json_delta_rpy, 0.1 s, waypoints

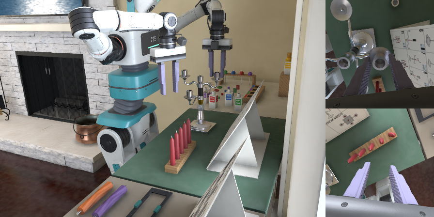R 340 -241 1080, 0 0 -100, -57 -82 0, 44. L 418 109 1066, 0 0 -100, 100 -3 0, 41. Base. Camera 857 -1291 1426, -44 83 -34, 89 45 -5

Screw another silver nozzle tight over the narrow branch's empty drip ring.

{"right": {"position": {"x": 0.1, "y": 0.1, "z": 0.0}, "rotation": {"roll": 0.1, "pitch": 0.2, "yaw": -0.1}}, "left": {"position": {"x": 0.4, "y": 0.1, "z": 0.0}, "rotation": {"roll": 0.0, "pitch": 0.0, "yaw": 0.3}, "grip": 0.13}, "base": {"forward": -0.1, "left": 0.0, "turn_left": 0.0}}
